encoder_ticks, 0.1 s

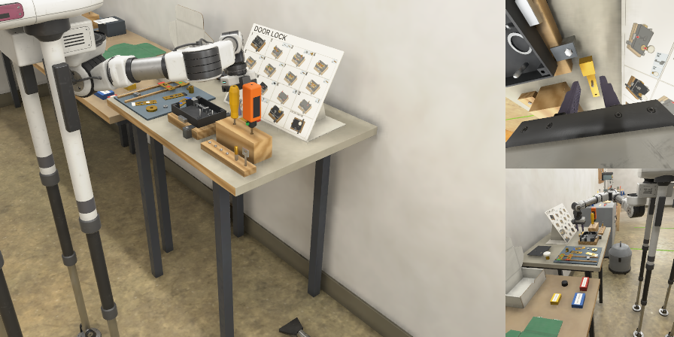R joints 62 102 -96 111 -91 92 -42, 702 -115 940, 0 -27 -96, 100 1 -1, 36. Torso joints 661. Base. Camera -283 -1424 1691, 53 68 -51, 79 -62 0
2752,3212,952,3310,1015,3089,1567,36,661,0,0,2048

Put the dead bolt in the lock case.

2821,3155,1002,3287,1080,3034,1481,36,660,0,0,2048
